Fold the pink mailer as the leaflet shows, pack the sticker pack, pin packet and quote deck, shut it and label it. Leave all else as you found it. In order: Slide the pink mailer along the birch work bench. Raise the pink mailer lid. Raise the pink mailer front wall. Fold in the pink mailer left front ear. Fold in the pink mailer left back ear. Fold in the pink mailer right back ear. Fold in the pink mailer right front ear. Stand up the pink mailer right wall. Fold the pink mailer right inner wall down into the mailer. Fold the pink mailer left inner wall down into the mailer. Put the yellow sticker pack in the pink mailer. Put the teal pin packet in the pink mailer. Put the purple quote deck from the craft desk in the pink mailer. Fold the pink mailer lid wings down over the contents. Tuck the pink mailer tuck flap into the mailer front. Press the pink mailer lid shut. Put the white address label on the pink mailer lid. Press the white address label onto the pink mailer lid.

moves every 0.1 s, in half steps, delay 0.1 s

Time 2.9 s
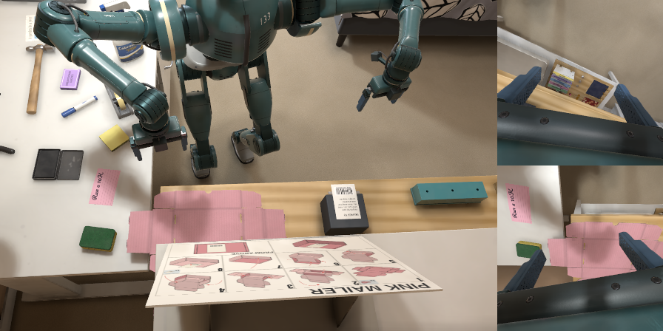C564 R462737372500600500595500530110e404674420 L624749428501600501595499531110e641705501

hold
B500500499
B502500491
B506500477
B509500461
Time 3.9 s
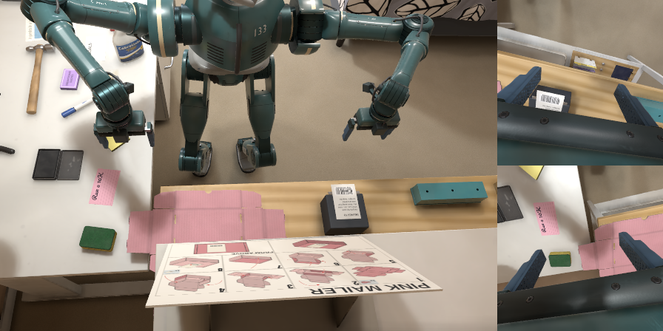C564 R437737378500600500600500506110e393674436 L608749394501600501600499507110e642705465

B513500445
B510500457
B507500471
B503500486
hold
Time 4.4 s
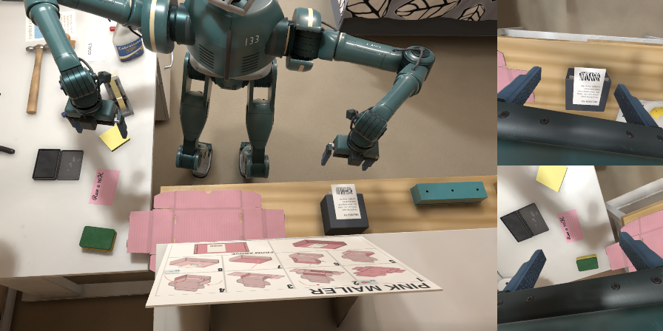C564 R420737385500600499599500489110e386674452 L591749372501600501600499490110e636705433

hold
hold
hold
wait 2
L499500499500498500500
L495500490499494501500
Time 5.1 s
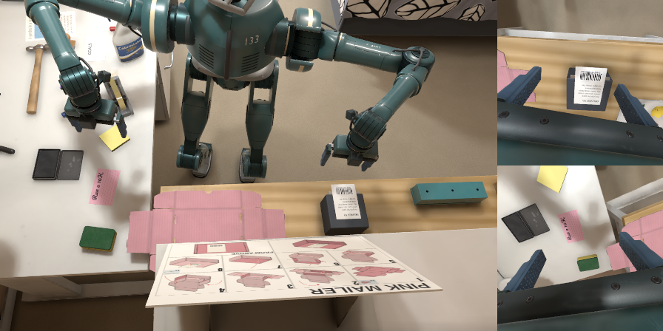C564 R420737386500600500599500489110e386674453 L591749373501600500600499490110e635705432

L489502482497486503500
L482504472496476504500
L473506459495468506500e487500469
L464508451495462509500e483506460
L454514444495456512500e481506458
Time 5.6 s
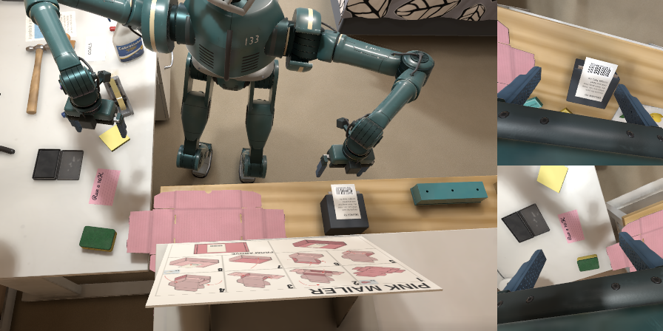C564 R420737386500600499599500489110e386674453 L586750365497600497599503511110e633704428

L445518439494448516500e477510454
L435522435495444520500e472522447
L425526434500442524500e470526447
L417532437504438531500e465534446
L411536440507436534500e465542452
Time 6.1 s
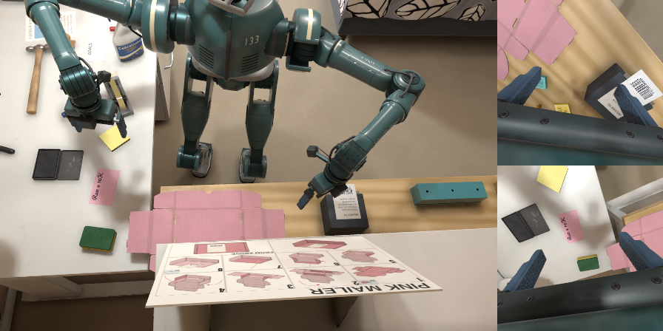C564 R420737386500600500599500489110e386674453 L568757348482598490578520559110e626708414

L410540444511436535500e464548453
Re499500499 L412542451517436538500e462558459
L416542458520438537500e465562470
L422544464523442537500e465562476
L432542470524446536500e468556481
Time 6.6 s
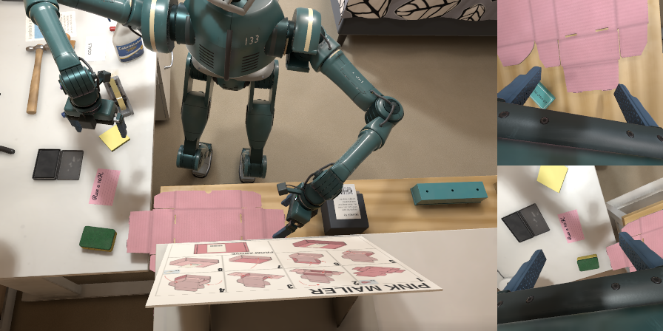C564 R420736386500600499599500489110e386674453 L543768334457589486521525595110e615723402

L442538477524452530500e473552488
L451532482522460526500e474546493
L463526487519468520500e479540497
L476520491513476515500
L486512495507486510500
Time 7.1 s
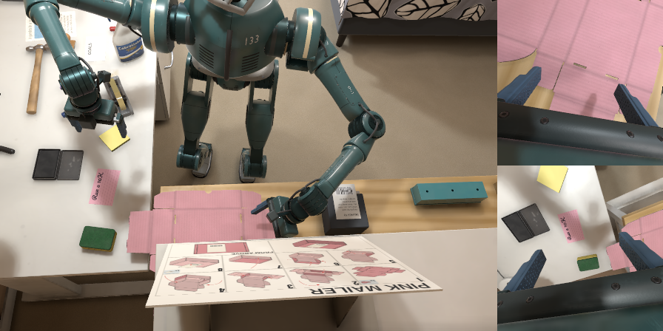C564 R420737386500600499599500489110e386674453 L530778329442580485479503598110e607736398

L494504497
hold
hold
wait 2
R497500497497502497500
R493498496493502496500e494504516
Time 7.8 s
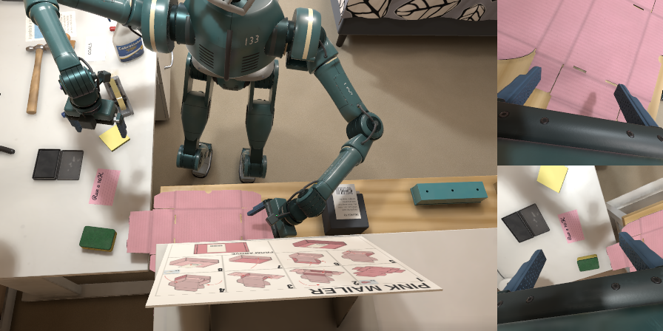C564 R420737386500600500599500489110e386674453 L529779329440579484475500597110e606738398

R488498492488504492500e491506522
R485498489485504489500e486512527
R484498485481506488500e482520535
R482496484477506484500e480526539
R482496481474506481500e476532543
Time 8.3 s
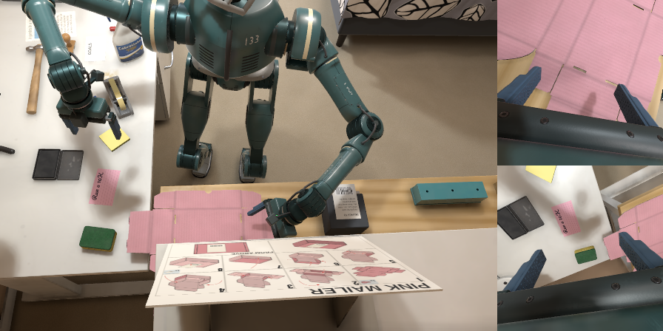C564 R417736383508599487599490486110e383678459 L529779329440579484475500597110e606738398

R483494477471506479500e475540542
R488494472467506477500e475548542
R494492468464506475500e476558541
R503488464461504472500e477566536
R511484461458502472500e479574529
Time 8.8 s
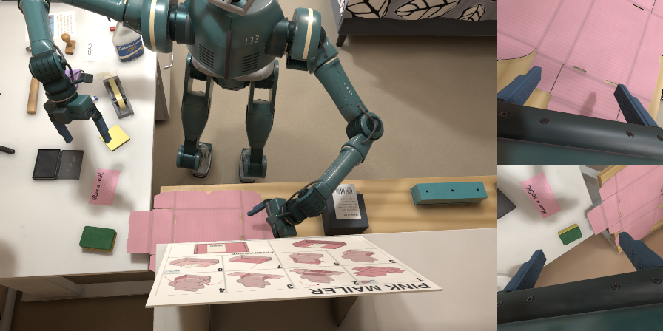C564 R413734376526587458593466487110e376690471 L529779329440579484475500597110e606738398

R520480458458500472500e481582518
R527482459462500470500e486582506
R530496465472500471500e490584493
R533516473486500474500e494586480
R536542479503500479500e499578469
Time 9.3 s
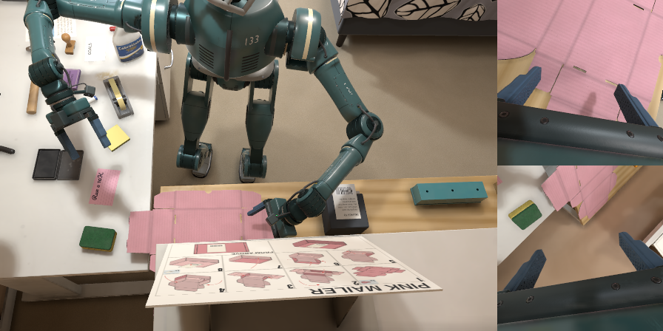C564 R418731366546557432580440504110e372712474 L529779329440579484475500597110e606738398

R546558483515498484500e506572452
R559564483519494488500e512564440
R572564484522490493500e514552434
R583556487521488498500e520540426
R587548488520488502500e522530425
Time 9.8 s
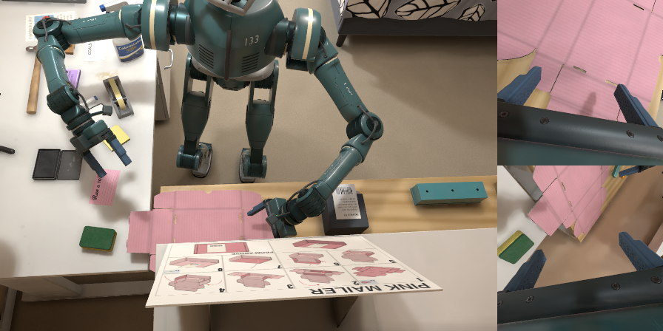C564 R433746360557557441570429499110e374731461 L529779329441579484475501597110e606738398

R589542492517486508500e526518421
R587536494516484512500e529506418
R582532497515486516500e531498422
R575528498511488521500e532488426
R565524500507488522500e533480432
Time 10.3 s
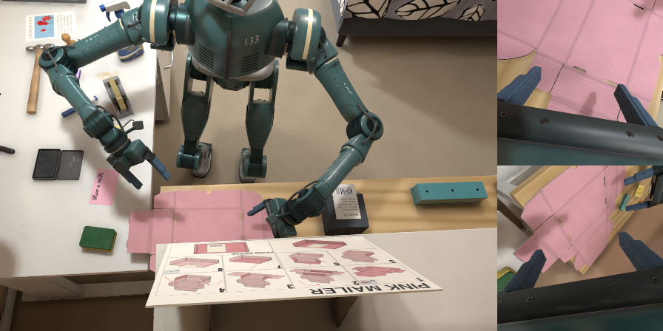C564 R457757357558570459576435497110e381735439 L529779329441579484475500597110e606738398

R554520501504490522500e530474441
R544516500504492522500e529472448
R535512500502492521500e528472455
R527510500501494520500e527476462
R520508499499496518500e523478469
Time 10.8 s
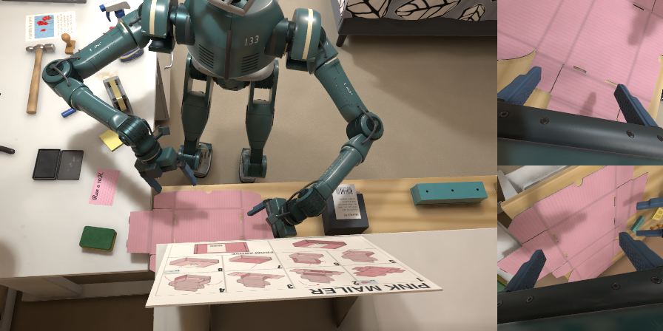C564 R472762357545583467588453502110e390728422 L529779329440579484475500597110e606738398

R514506497499498516500e522482474
R510506498498498511500e512482484
R506504500498498509500
hold
hold
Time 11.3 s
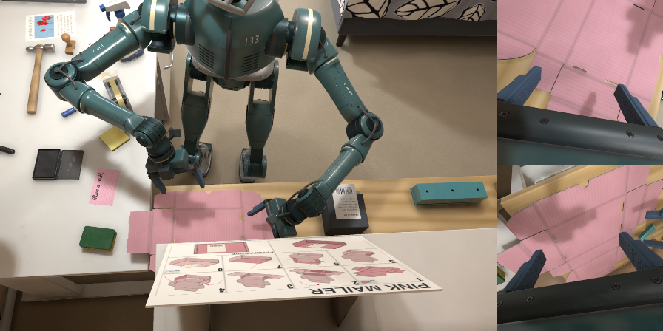C564 R476764357534588467594466505110e395723416 L529779329440579484475500597110e606738398

hold
R505520480499500507470 L503512500500500500460
R511540458499500516500 L504524498500500500460
R515548448499500521500 L506534497503500500460
R513548447499502521500 L506534500500500500460
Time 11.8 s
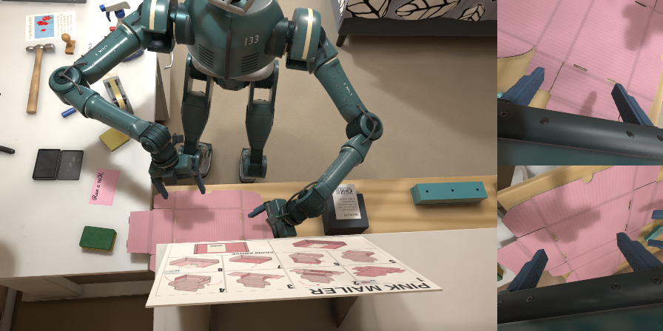C564 R477768352529590467596471505099e399724412 L529782329441579484475500597097e606739399

R515550446498502523500 L504530501500502500460
R516552447497500521500 L504526498500502500461
R515550448498500520500 L501522499
R514548450498500520500 L500518500
R510542463499500516500 L500514500
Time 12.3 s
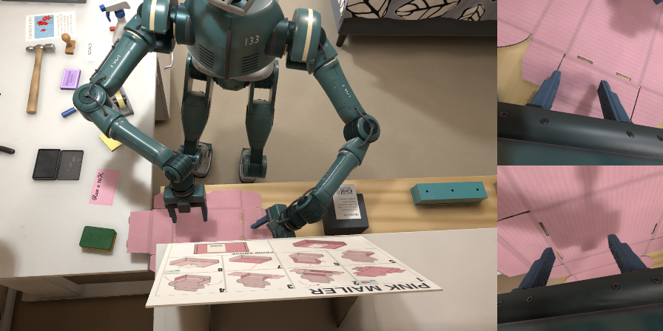C564 R481782338510594467600491504080e416727401 L530790329440579485476500597052e605742399

R506536479499500510500 L500514500
R501530490 L500516500
R501528499 L500514500
R500518500 L500516500
hold
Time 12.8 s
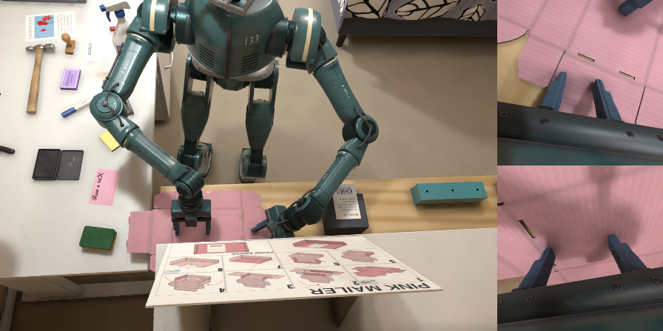C564 R482791332502594466600500504080e424730398 L530792329440578485476500597040e605744400

hold
R498514517503502500500 L498518514501502499500
R496514537503504500500 L494520530501504499500
R491514563503506500500 L489522553503506497500
R489514577503508500500 L487522567503508497500
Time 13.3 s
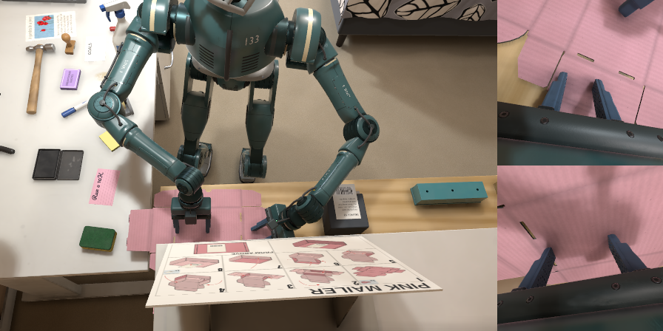C564 R482791335501594465600500503080e422729399 L530792331439578485476500597039e606744401

R488514584503508500500 L486522574503510497500
R489514583504508501500 L487522573503510497500
R490514570506508500500 L488524563504510496500
R492516553 L491524549
R496514531 L493524531
